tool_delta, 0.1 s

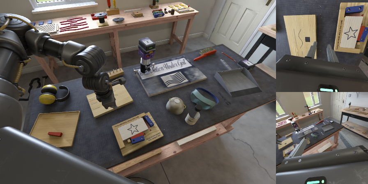R 508 169 -94, 14 29 95, 99 -7 -13, 110. L -119 533 375, 14 97 22, 27 17 -95, 34. Base. Head 20 50. Camera 669, 0 77 64, 100 0 0

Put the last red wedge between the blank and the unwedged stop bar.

R500500500 L446473492502491508500 B500500500
